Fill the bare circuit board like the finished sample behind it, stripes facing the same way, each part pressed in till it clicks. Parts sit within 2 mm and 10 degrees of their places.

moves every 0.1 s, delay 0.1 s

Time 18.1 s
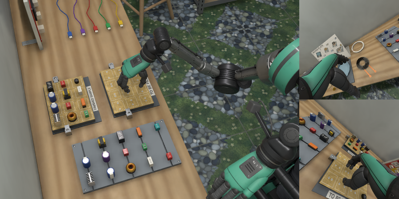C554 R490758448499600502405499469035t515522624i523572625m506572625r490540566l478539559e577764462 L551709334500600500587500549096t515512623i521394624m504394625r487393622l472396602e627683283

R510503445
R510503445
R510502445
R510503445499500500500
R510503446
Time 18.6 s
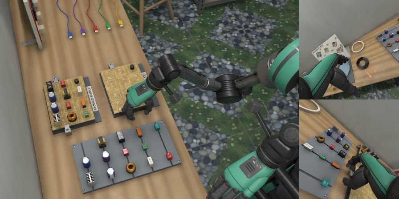C554 R495760419499600502405500469035t515522624i523572625m506572625r490540566l478539559e576767452 L551709334500600500587500549096t515512623i521394624m504394625r487393622l472396602e627683283

R509504453
R507504463
R505506477499500499500
R503507487
hold
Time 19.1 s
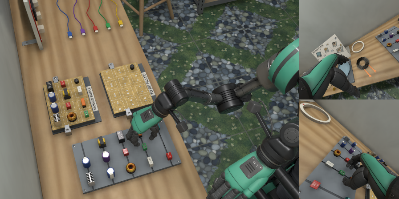C554 R498762398499600501405500469035t515522624i523572625m506572625r490540566l478539559e575768443 L551709334500600500587500549096t515512623i521394624m504394625r487393622l472396602e627683283

R500502499
hold
hold
R500508500500499500500t500503500i500498500m500498500
R500515501t500505500i500496500m500495500
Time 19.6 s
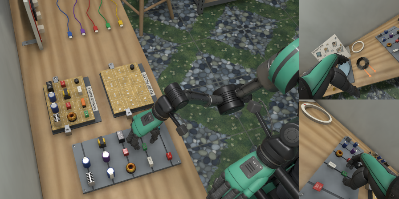C554 R499763396500600500405500469035t515522624i523572625m506572625r490540566l478539559e575768442 L551709334500600500587500549096t515512623i521394624m504394625r487393622l472396602e627683283

R500514501t500505500
R500509500t500505500i500496500m500495500
R500504500t500504500i500496500m500495500
Rt500504500i500496500m500495500
Rt500504500i500496500m500495500
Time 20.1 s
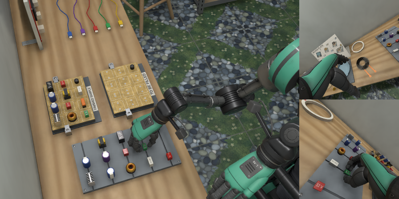C554 R498769396500600500405500469020t515529624i523565625m506564625r490540566l478539559e578770444 L551709334500600500587500549096t515512623i521394624m504394625r487393622l472396602e627683283

Rt500504500i500496500m500495500
Rt500504500i500496500m500495500
R500498500t500505500i500496500m500495500
R500492500t499500500i500496500m500499500
R500485502t500503499i500499500m500498499
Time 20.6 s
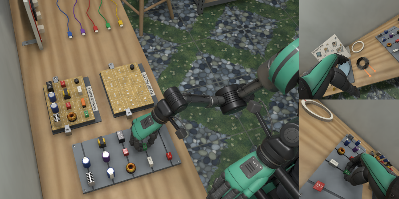C554 R498768396500600500405500469011t516533625i523560625m506558626r490540566l478539559e578770444 L551709334500600500587500549096t515512623i521394624m504394625r487393622l472396602e627683283

R500476510t500509497i500498499m500496498r500500499l500500499
R501471522t501515495i499496498m499494497r500500497l501500497e491493503
R501478539t501516495i499494498m499493497
R501490552m499492496r500500497l501501497
R501501558r500500497
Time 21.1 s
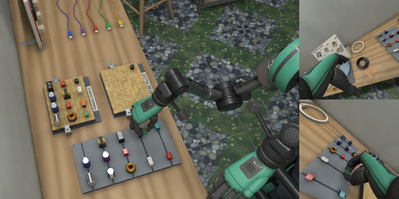C554 R499758408500600500405500469009t515535624i523560625m506558625r490540563l479539557e575767445 L551709333500600500587500549096t515512623i521394624m504394625r487393622l472396602e627683283

R501504559t501514496l501501498
R501506558r500500497l500500498
R501507555
R501508546t501514495r500501497l500500498
R500508535501501500500
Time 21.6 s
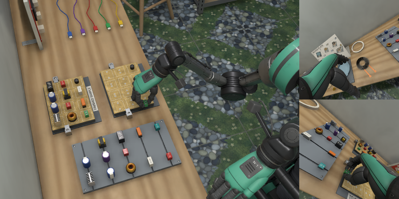C554 R499760438500600500405500468008t515535625i523560625m506558625r490540559l479540553e582768458 L551709334500600500587500549096t515512623i521394624m504394625r487393622l472396602e627683283

R500508520
R500507509i499493498r499501499l500501499
R500505502
hold
Rr500502499l500501499
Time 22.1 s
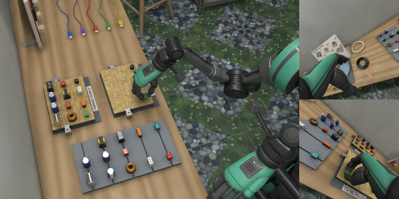C554 R499764445500600501405500469008t515535624i523559625m506558625r490541557l478541552e586769461 L551709334500600500587500549096t515512623i521394624m504394625r487393622l472396602e627683283

hold
R500499500500499500500
R500500500500495500500
R500501501500492500500
R501502501500494500500
R501503500
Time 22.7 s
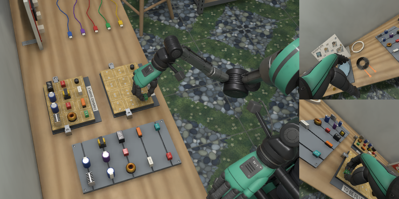C554 R499764445500600501407500462008t515535624i523559625m506558625r490543556l478542551e586769462 L551709334500600500587500549096t515512623i521394624m504394625r487393622l472396602e627683283

R500504500
R500505500
hold
hold
hold
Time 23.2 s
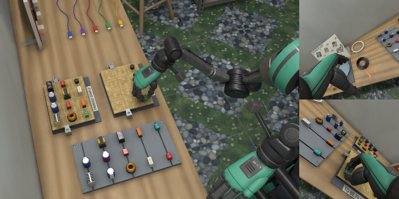C554 R499766445500600501408500462008t515535624i523559625m506558625r490543556l478542551e587769462 L551709334500600500587500549096t515512623i521394624m504394625r487393622l472396602e627683283

R500501500t501507498i499497499m500496499
Rt501500500i500499500m500499500
Rt500499500i500501500m500501500
R500499500t500499500i500502500m500502500
R500496500t500498500i500503500m500503500
R500493500t500498500i500503500m500503500
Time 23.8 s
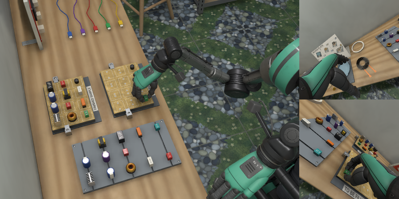C554 R499766445500600501408500462012t515533625i523561626m506559626r490543556l478542551e587769462 L551709334500600500587500549096t515512623i521394624m504394625r487393622l472396602e627683283

R498489499t500496500i500503500m500505500r500499504l500499503
R495488498
R491492496r500498506l501498506
R490499495r500500504
R493505497r500501503l500500503
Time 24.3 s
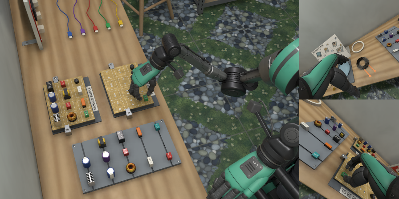C554 R497762444500600501408500462021t515529625i523564626m506565626r490542560l478540555e583767462 L551709334500600500587500549096t515512623i521394624m504394625r487393622l472396602e627683283

R498511499r500500502l500500502
R502516501e509507495
R502522501r500499501
R501522501t499499500r500499501l501500501
R499522500r500499501
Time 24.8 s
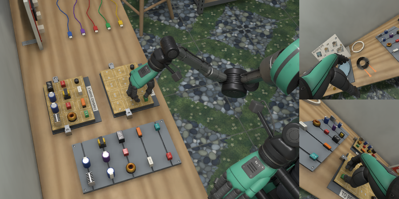C554 R496763444499600501408499462019t515531623i523565626m506565626r490541564l478539558e583768461 L552708333500600500587500549096t515512623i521394624m504394625r487393622l472396602e627683283

R497522500499499499500t500495502r500499501
R497521500t500494503r500500501
Rt500494503
R498519500t499489503i500504500m500504500
R499506500500500500500t499484503i500507500m500507500
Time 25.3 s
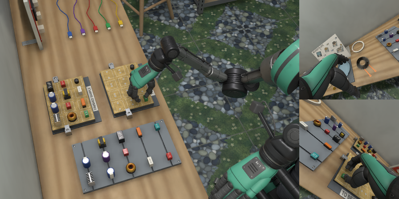C554 R497764444499600500408499461018t515532623i523565626m506565626r490540566l479539559e583768461 L553708333500600500587500549096t515512623i521394624m504394625r487393622l472396602e627683283

R500492498t499482503
R500482490500501501500t500481503
R501476479500502502500t500496500
R500485465500502501500t501505499
R497496455500502500500t500507499
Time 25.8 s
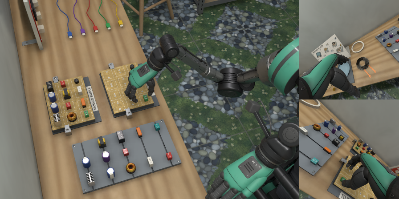C554 R496758440500600501407500463042t515515626i523571626m506572626r490540566l479539559e579766460 L551709334500600500587500549096t515512623i521394624m504394625r487393622l472396602e627683283

R495506451500502500500t500505499
R496509452499502500500
R498510459499502500500
R498509468499503500500
R499509479
